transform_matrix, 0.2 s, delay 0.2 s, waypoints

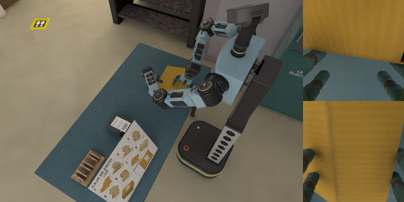R 327 -20 901, 29 3 -96, -95 -13 -29, 100, tips 18 -58 131, 19 58 131, -19 58 131, -19 -58 131. L 529 35 844, 4 -31 -95, -12 94 -31, 70, tips 19 43 131, 19 -43 131, -19 -43 131, -19 42 131. Base. Camera -34 831 2121, 32 -43 -84, -83 -55 -4
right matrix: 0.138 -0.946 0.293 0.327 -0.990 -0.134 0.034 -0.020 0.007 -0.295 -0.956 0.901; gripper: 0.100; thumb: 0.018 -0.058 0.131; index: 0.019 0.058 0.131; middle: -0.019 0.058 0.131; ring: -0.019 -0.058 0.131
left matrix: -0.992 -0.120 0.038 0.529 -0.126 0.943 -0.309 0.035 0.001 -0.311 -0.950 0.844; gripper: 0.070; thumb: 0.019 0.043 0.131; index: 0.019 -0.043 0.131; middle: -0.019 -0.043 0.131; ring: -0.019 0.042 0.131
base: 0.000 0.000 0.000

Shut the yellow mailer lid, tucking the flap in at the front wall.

right matrix: 0.122 -0.967 0.225 0.320 -0.993 -0.120 0.024 -0.021 0.004 -0.227 -0.974 0.905; gripper: 0.095; thumb: 0.018 -0.059 0.131; index: 0.019 0.054 0.132; middle: -0.019 0.055 0.132
left matrix: -0.993 -0.111 0.036 0.529 -0.117 0.943 -0.310 0.035 0.000 -0.312 -0.950 0.844; thumb: 0.019 0.042 0.132; ring: -0.019 0.043 0.131
